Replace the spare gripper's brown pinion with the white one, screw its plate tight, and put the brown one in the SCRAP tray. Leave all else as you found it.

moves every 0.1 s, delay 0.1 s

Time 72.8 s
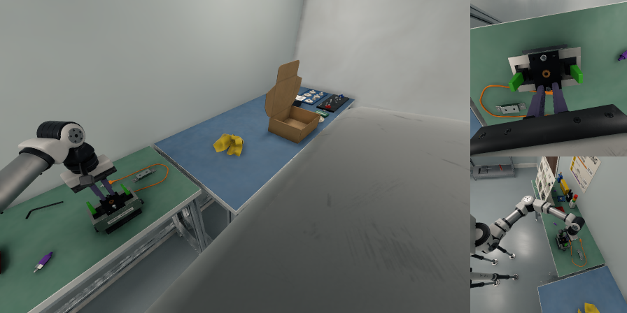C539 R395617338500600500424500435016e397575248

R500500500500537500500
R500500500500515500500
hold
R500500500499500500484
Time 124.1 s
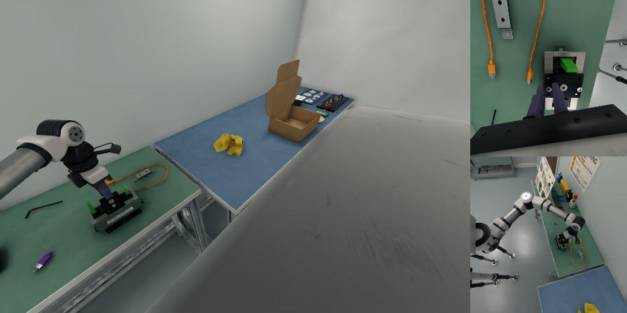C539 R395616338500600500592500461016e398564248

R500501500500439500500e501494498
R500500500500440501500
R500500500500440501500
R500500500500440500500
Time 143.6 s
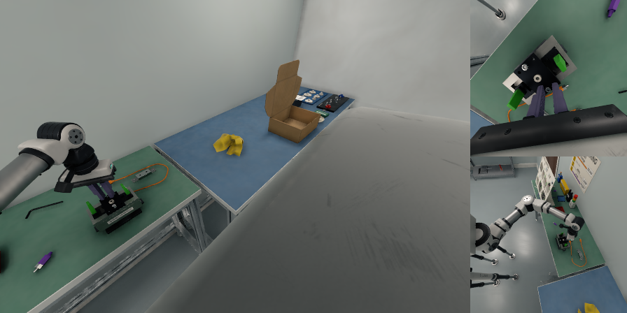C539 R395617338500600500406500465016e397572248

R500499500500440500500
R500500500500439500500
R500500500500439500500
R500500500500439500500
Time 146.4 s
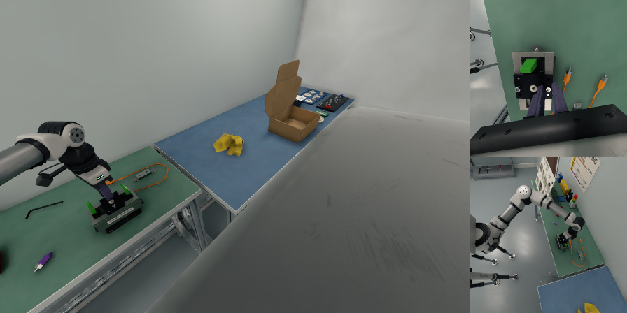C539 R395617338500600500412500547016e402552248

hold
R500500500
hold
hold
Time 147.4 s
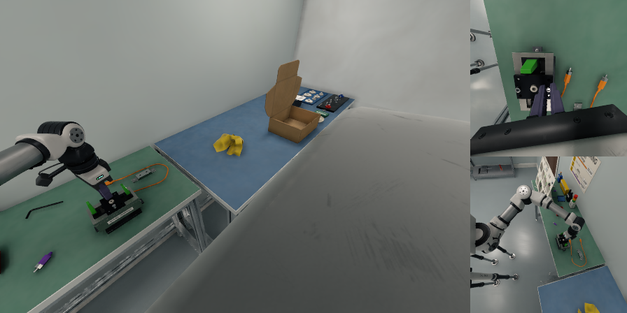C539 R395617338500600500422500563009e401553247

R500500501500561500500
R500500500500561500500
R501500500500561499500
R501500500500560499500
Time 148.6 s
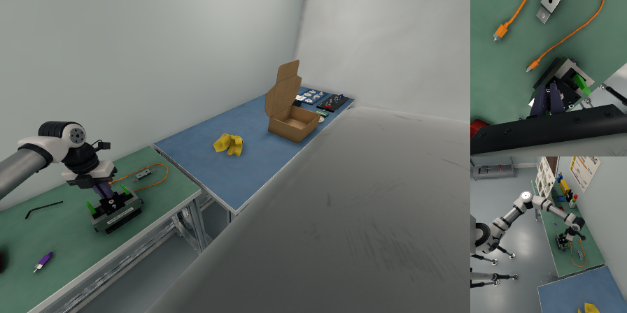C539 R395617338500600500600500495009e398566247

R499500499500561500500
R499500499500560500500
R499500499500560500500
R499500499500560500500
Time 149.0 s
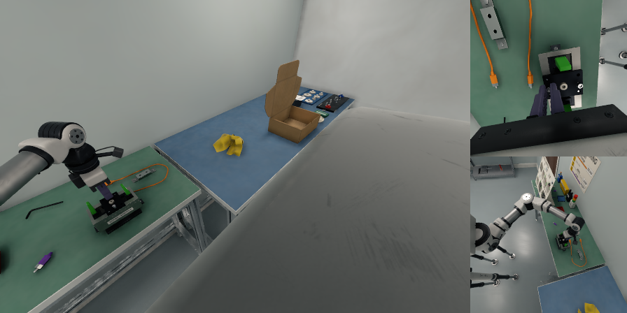C539 R395617338500600500571500429009e397568247

R499500499500561500500
R498500499500561501500
R500500500500490500500
hold
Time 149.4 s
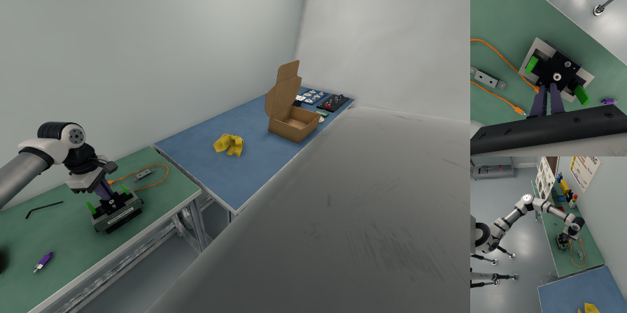C539 R395617338500600500488500401009e397570248

hold
hold
hold
R501500500500524500500
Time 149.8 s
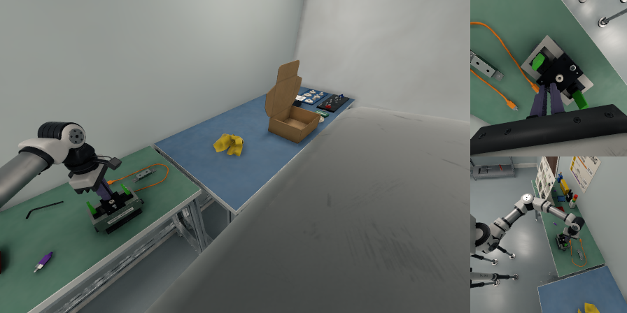C539 R395617338500600500525500403009e397569248

R501500500500547500500
R501500500500560500500
R500500500500557500500
R500500500500538500500
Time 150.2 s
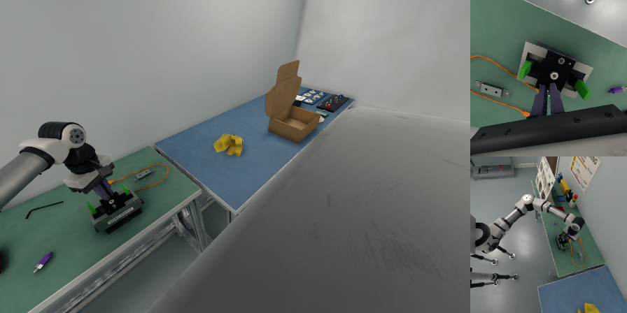C539 R396617338500600500465500406008e397571248

hold
R500500501500503500500
hold
hold
R500500501500500500510
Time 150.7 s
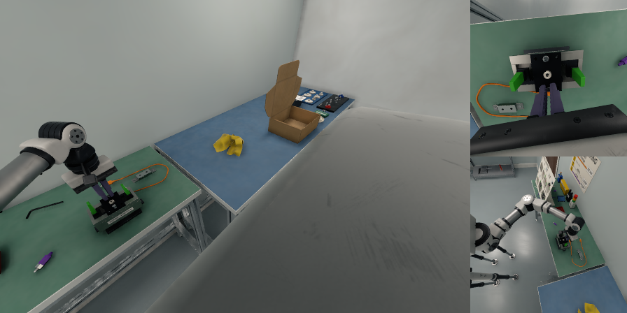C539 R396617338500600500444500417008e397571248

hold
hold
hold
R500500500
hold
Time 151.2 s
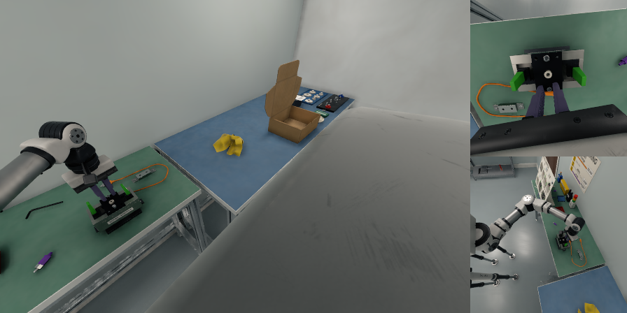C539 R396617338500600500444500417018e397571248

R500496499
R501489499
R504487497500496500500
R508491492500489500500
R512497488500483500500
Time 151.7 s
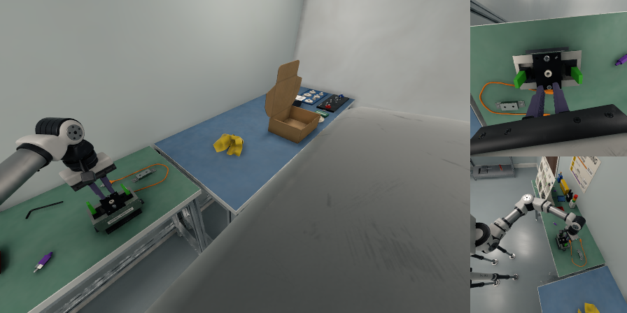C539 R397614337500600500447500415018e397569247

R514499487500481500500
R515500487500481500500
R514500487500481499500
R513501488500481499500
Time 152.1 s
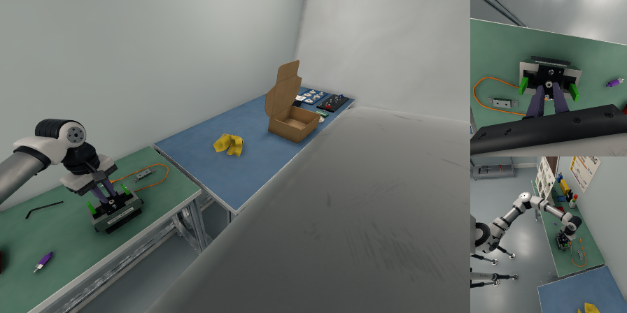C539 R401613333500600500468500405018e397568243

R511502490500482500500
R508503493499483500500e500501495
R504504496499482500500e499504496
R501506498500481499500e499504497
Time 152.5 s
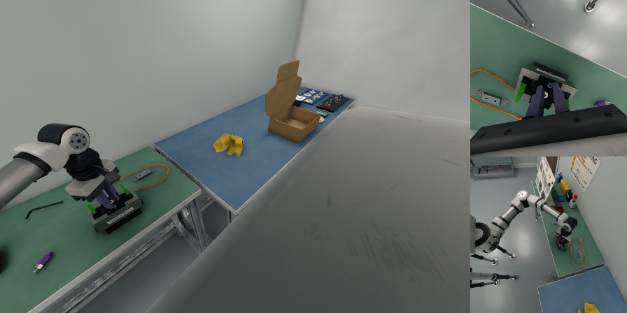C539 R406614328501600500496500400018e397568239

R500507499500481500500
R500506500500485500500
R501503501
hold
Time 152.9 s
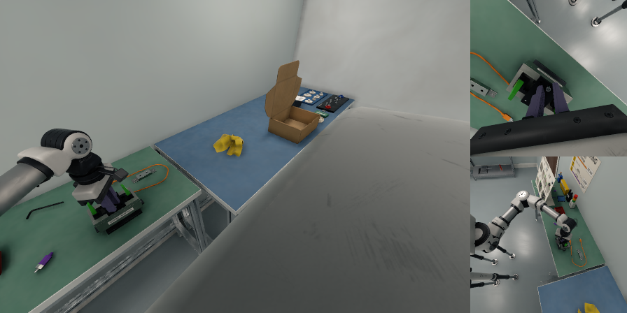C539 R406617328501600500519500402018e397569238

hold
hold
hold
R500500500500477500500
R500500500500455500500
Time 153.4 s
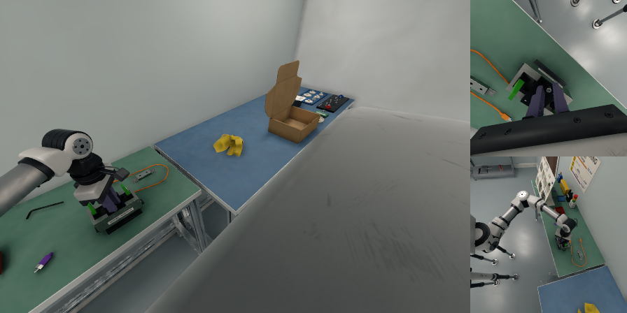C539 R406617328501600500528500404018e397569238

R499500500500442500500
R499500500500442500500
R499500500500442500500
R500500499500442500500
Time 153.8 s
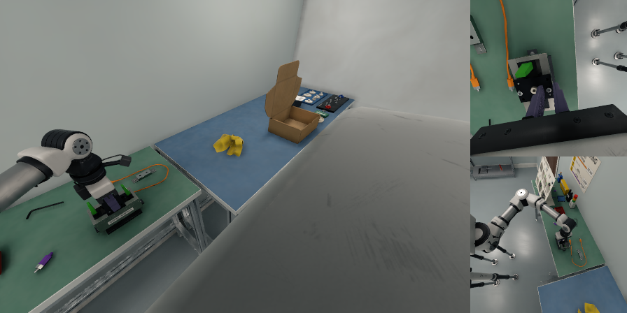C539 R406617328501600500588500453018e398564238

R500500500500441500500
R500500500500441500500
R500500500500441500500
R500500499500442500500
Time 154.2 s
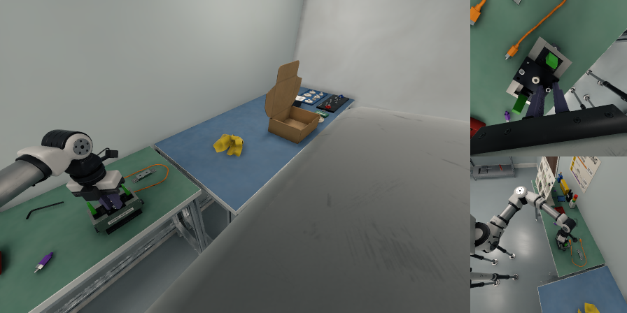C539 R406617328500600501595500532018e399559237

R499500500500442500500
R499500500500441500500
R500499500500441501500
R500500499500442501500e504490501
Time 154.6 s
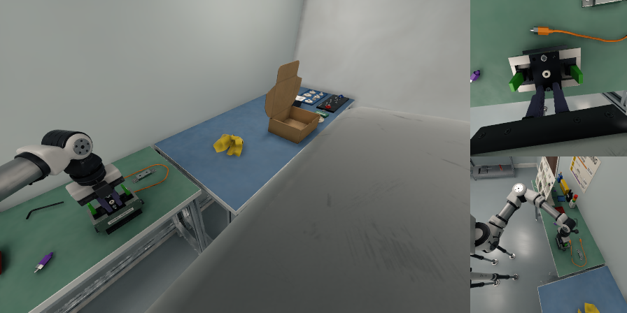C539 R406617328499600500542500591018e401553237

R500500500500442500500e500502501
R500500500500441500500
R500500500500441500500e499503501
R500499500500445500500e498506501
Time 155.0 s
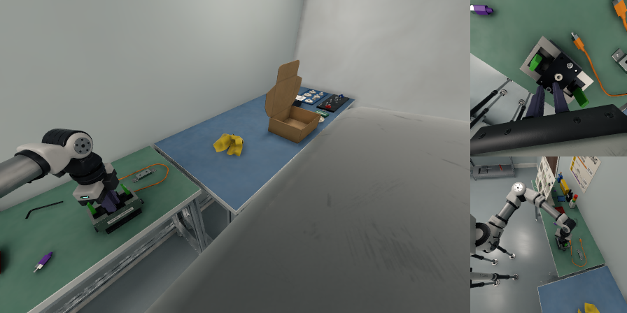C539 R406616328499600500464500593018e401552238

R500501500500464500500
R499500500500485500500
hold
R500500500500500500482
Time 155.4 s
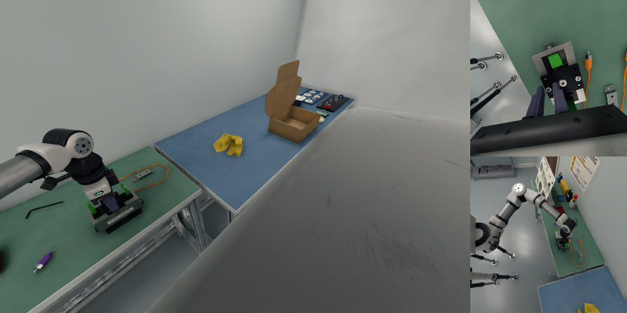C539 R406616328499600500436500577018e401553238

hold
hold
hold
R500499500500504500500
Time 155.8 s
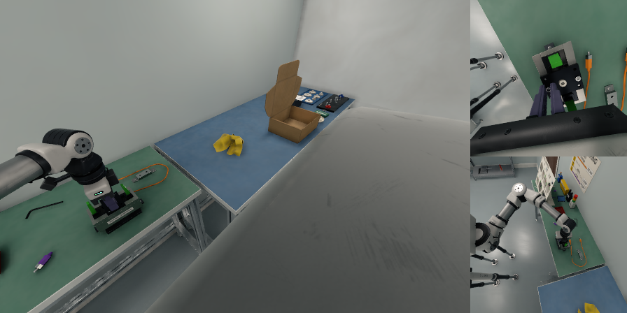C539 R406616328499600500436500577009e401553238

R500499500500522500500
R500499500500543500500
R500499500500555500500
R501499500500557500500
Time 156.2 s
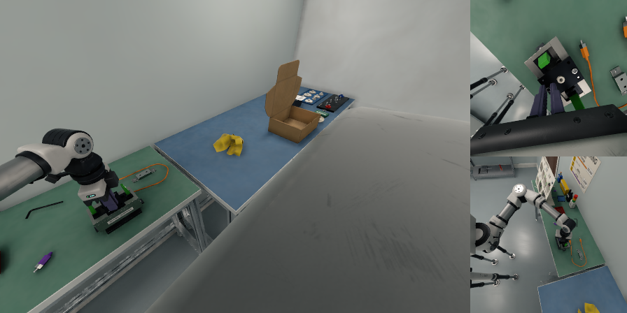C539 R406616328499600500479500598009e400556237

R501499500500557500500
R501499500500558500500e496516500
R501499500500558499500
R501499500500558499500
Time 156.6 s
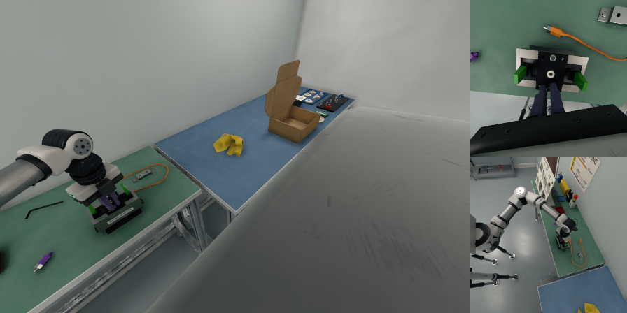C539 R406616328499600501555500583009e398562237

R501499500500558500500
R501499500500558500500
R501499500500558500500
R501499500500558500500
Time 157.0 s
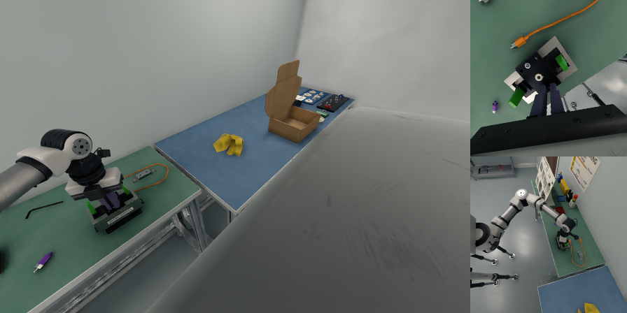C539 R406617328500600501598500518009e398566237

R501499500500557500500
R501499500500557499500
R501499500500558499500
R501499500500558500500
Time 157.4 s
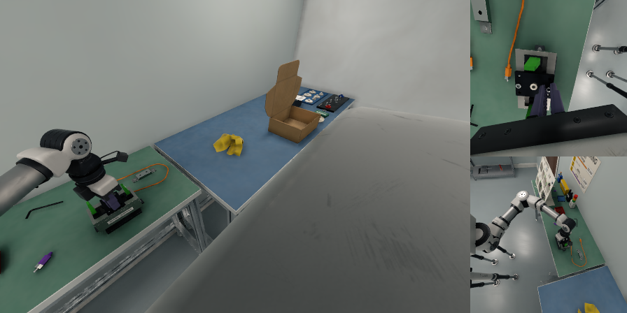C539 R406617328501600501587500451009e397569238

R501499500500558500500
R500499500500558500500
R500499500500558500500
R500499500500557500500e500497500
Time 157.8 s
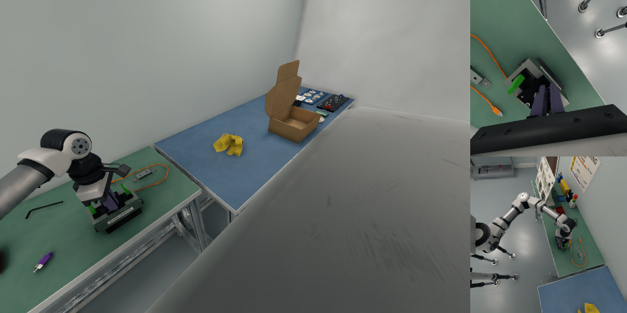C539 R406617328501600500526500403009e397572238

R500499500500557500500e501492502
R500499500500558500500
R500499500500558500500
R500499500500558500500
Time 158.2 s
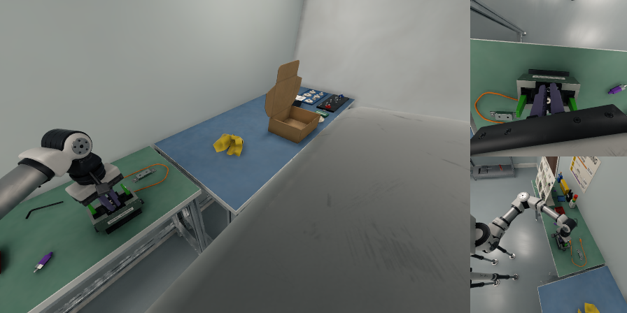C539 R406617328501600499441500420009e397572239

R500499500500557500500
R500499500500554500510
R500499500500536500507
hold
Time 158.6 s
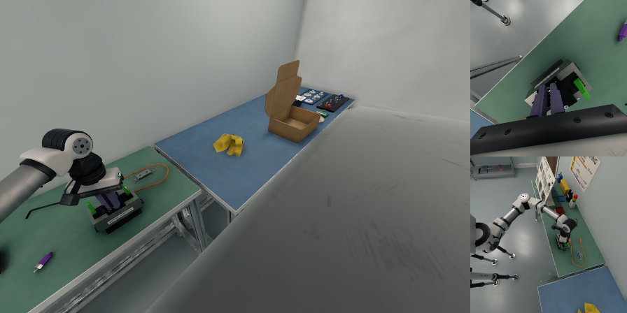C539 R406617328500600499403500476009e396574239

hold
hold
hold
R500501500500477500500
R500500500500454500500
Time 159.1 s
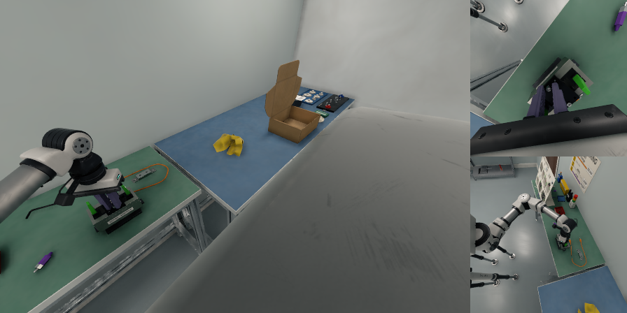C539 R406617328500600499402500478016e396574240

R500500500500440500500
R500500500500439500500
R501501500500439500500
R501500500500440500500
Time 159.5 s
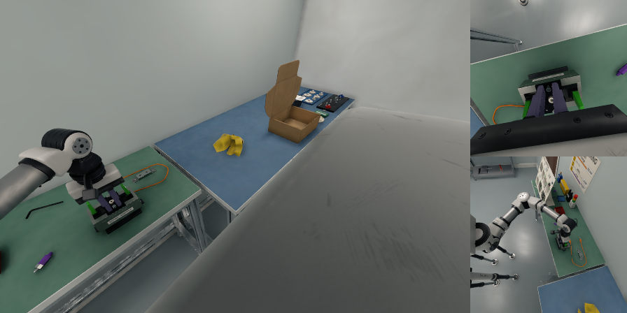C539 R406617328501600499441500420016e397571239

R500500500500440500500e501494500
R500500500500439500500
R500500500500439500500
R500499500500439500500
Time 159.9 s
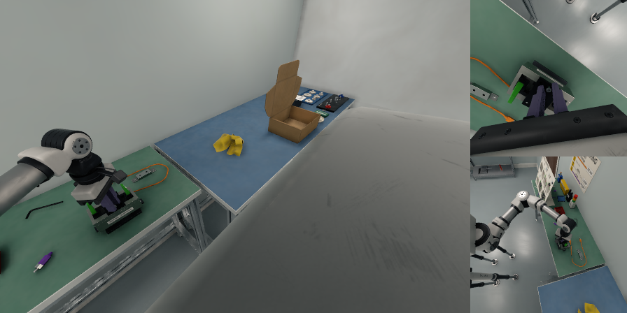C539 R406617328501600500530500405016e397567238

R500500500500440500500
R500500500500440500500
R500500500500440500500
R500500500500439500500
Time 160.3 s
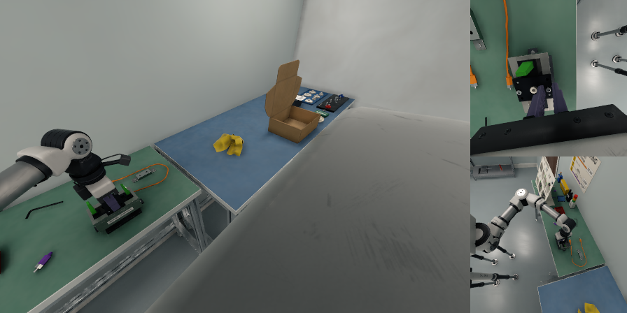C539 R406617328501600500591500458016e398562237

R500500500500439500500
R500500500500439500500e502491498
R499500500500440501500
R499501500500440500500
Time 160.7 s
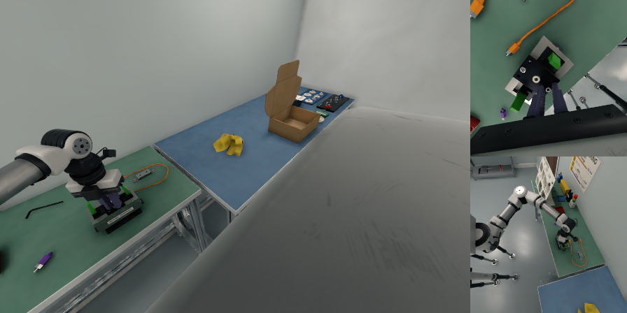C539 R406617328500600501592500540016e399558237

R500500500500439500500
R500499500500439500500
R500500499500440501500e502493500
R500500500500440500500e500500500
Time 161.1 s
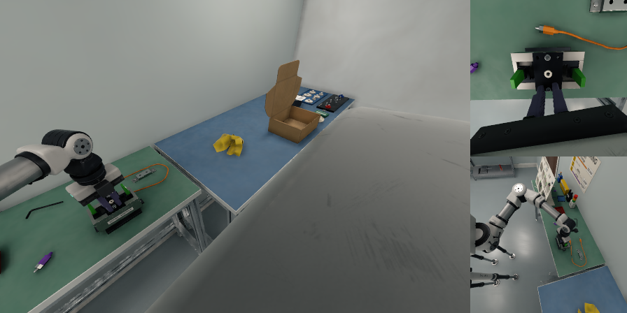C539 R406617328499600500532500595016e401553237

R500500500500439500500
R500500500500439500500e500500501
R500499500500440501500e499503501
R500501499500443500500
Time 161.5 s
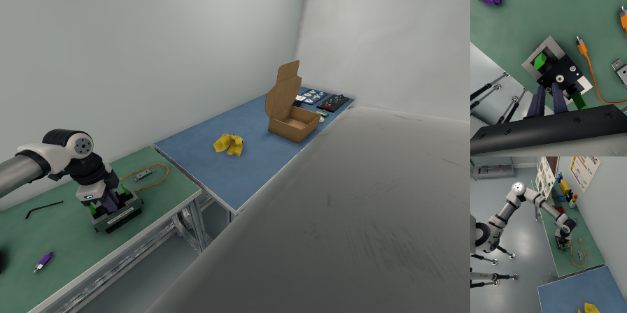C539 R406617328499600500451500587016e401553238

R500500500500462500500
hold
hold
R500500500500500500485
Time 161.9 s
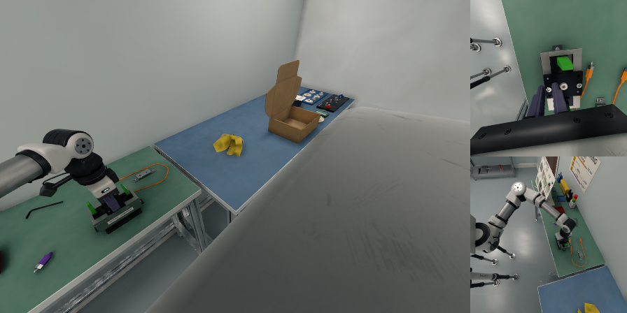C539 R406617328499600500419499558016e401551238

R500500500
hold
hold
R500500500500504500500
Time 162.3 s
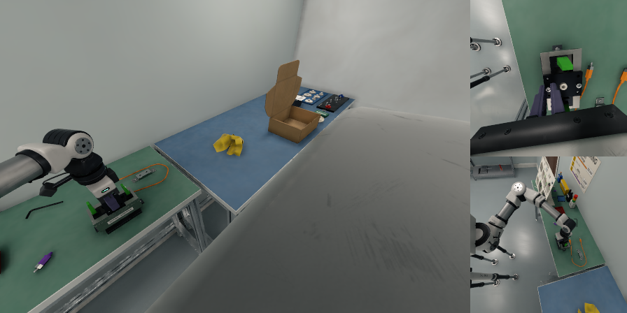C539 R406617328499600500419499558009e401551238

R500500500500524500500
R500500500500545500500
R500500500500558500500
R500500500500560500500
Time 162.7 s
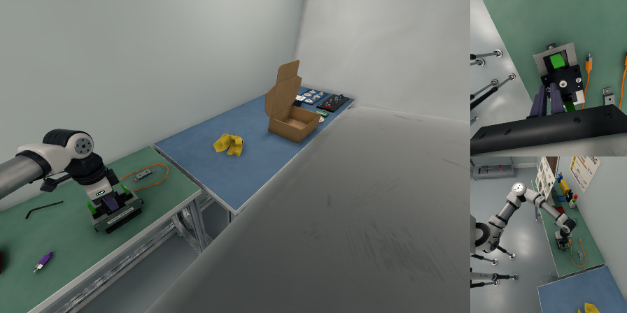C539 R406617328499600500448499585009e400555237

R500500500500560500500e495518500
R500500500500560500500
R500500500500561500500
R501500500500561500500
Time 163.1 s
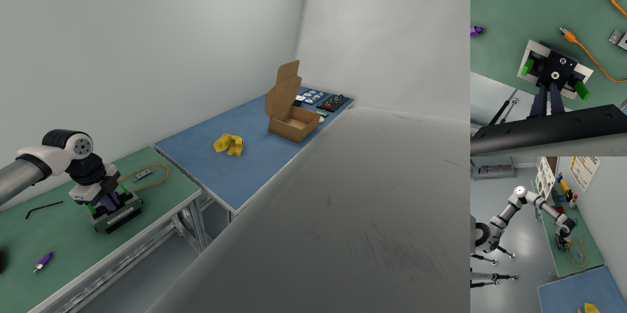C539 R406617328499600501518500598009e399560237

R501500500500561500500
R501500500500561500500
R501500500500560500500
R501500500500560500500
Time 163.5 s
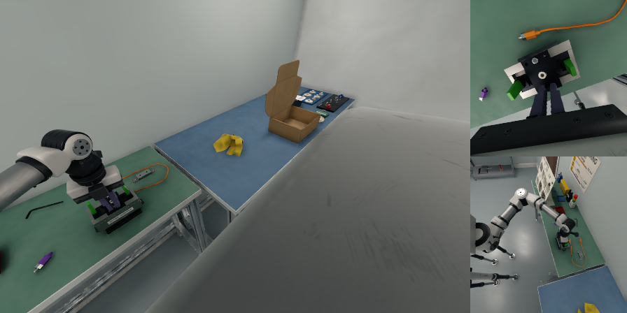C539 R406617328499600501590500543009e398565237

R501500500499561500500
R501500500499561500500
R501500500500561499500
R501500500500561499500e498514501
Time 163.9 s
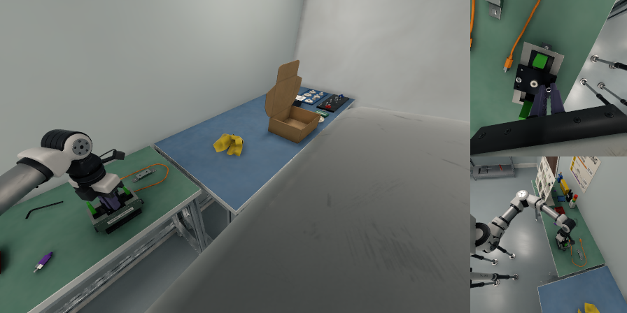C539 R406617328500600501592500462009e397569238

R501500500500561500500
R501500500500560500500
R501500500500560500500
R501500500500561500500
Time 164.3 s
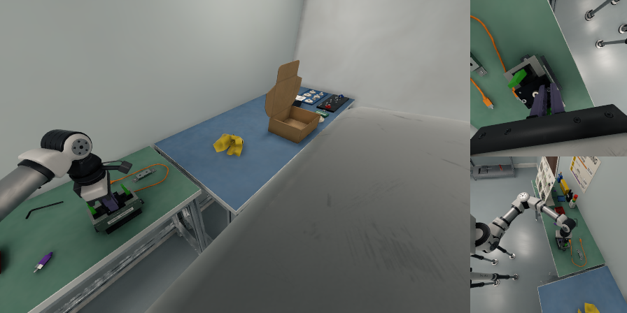C539 R406617328501600500534500406009e397573239

R501500500499561500500e501491501
R501500500499561500500
R500500500500560500500
R500500500500561499500
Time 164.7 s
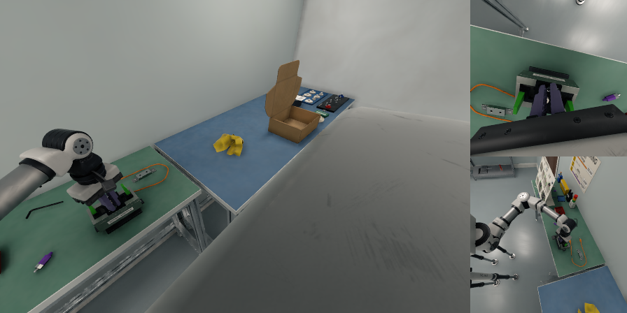C539 R406617328500600499452499412009e397572239

R500500500500561499500
R501500500500557500510
R501500500500537500507
R501500500500516500500
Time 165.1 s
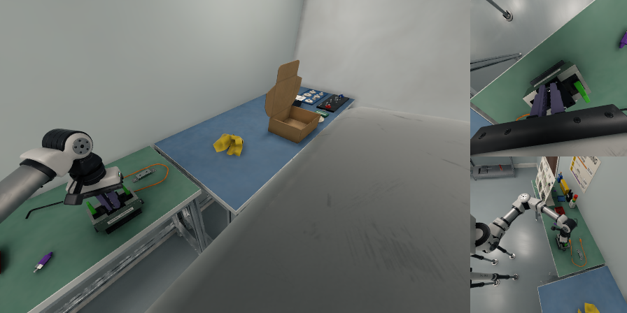C539 R406617328500600499404500473009e396574239

hold
R500500500
hold
hold
hold
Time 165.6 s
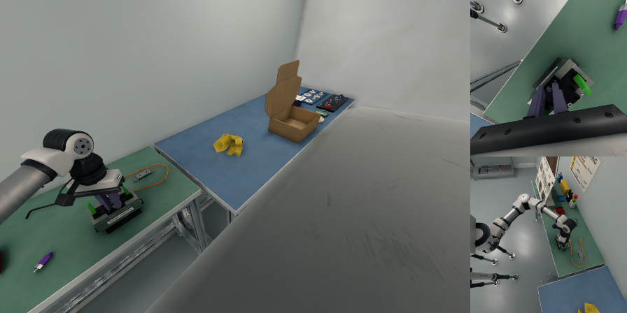C539 R406617328500600499402500479016e396574240

R500500500500476500500
R500500500500453500500
R500500500500440500500
R500500500500440500500
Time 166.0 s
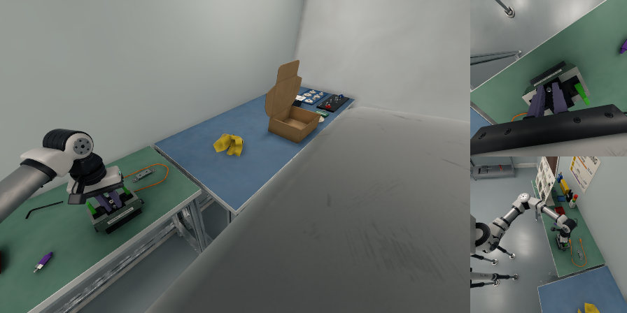C539 R406617328500600499425500434016e397572239

R500500500500439500500
R500500500500439500500
R500499500500439500500
R500500500500440500500
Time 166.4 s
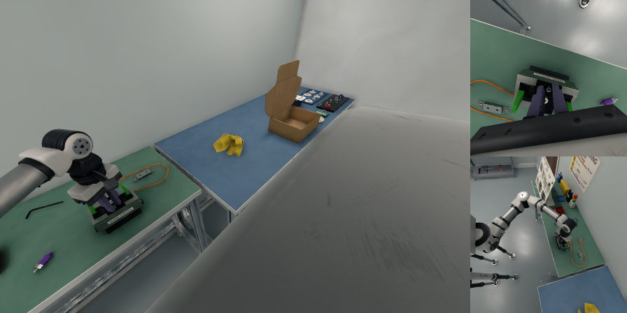C539 R406617328501600500499500400016e397569238

R500500500500440500500
R500500500500440500500
R500500500500439500500
R500500500500439500500e501493497
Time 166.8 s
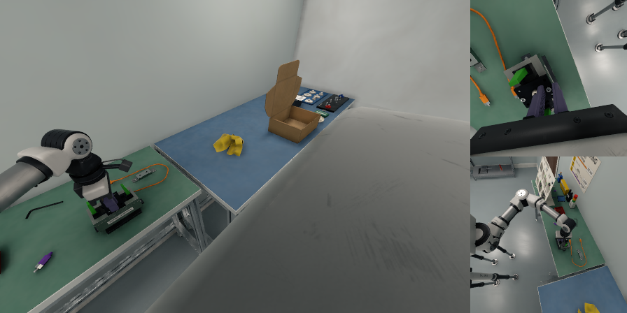C539 R406617328501600500573500432016e398564238

R500499500500439500500
R500500500500439500500
R500500500500439500500
R500500500500440500500
